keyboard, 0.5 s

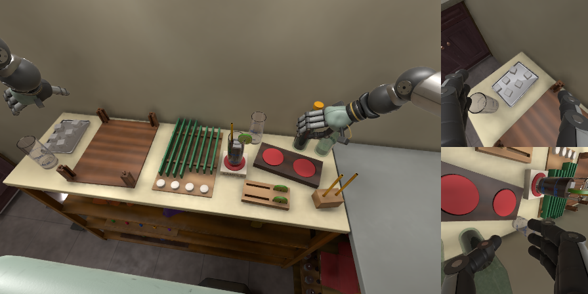R 294 543 484, -59 78 20, -79 -61 1, 39, tips 0 -29 145, 23 28 147, 0 28 147, -23 28 147. L -597 455 554, -52 70 48, 77 15 62, 126, tips 0 76 145, 23 -74 147, 0 -74 147, -23 -74 147. Base. Head 8 52. Camera 723, 0 79 61, 100 0 0

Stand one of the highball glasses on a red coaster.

R> a113 r23 w89 i17 l24 z39 thumb 0 -14 0 index 0 15 0 middle 0 15 0 ring 0 14 0 L> a1 f1
